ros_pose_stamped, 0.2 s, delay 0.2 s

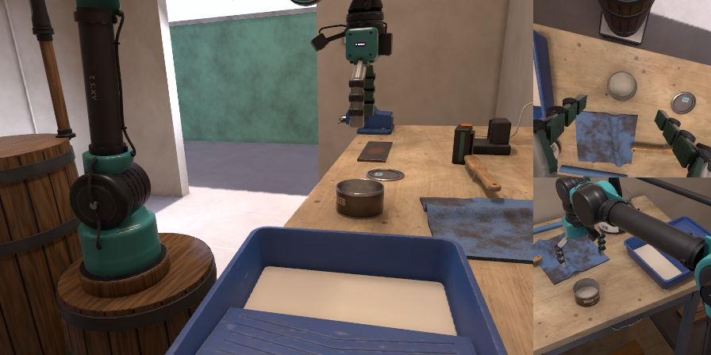R 726 86 181, 0 0 -100, 0 100 0, 116. Camera 834 -647 306, -37 88 -30, 93 37 -6
pose: {position: {x: 0.7264, y: 0.0856, z: 0.1809}, orientation: {x: 0.000, y: -1.000, z: -0.001, w: 0.001}}
gripper: {position: 0.1160}

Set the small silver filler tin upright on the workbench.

finished: true
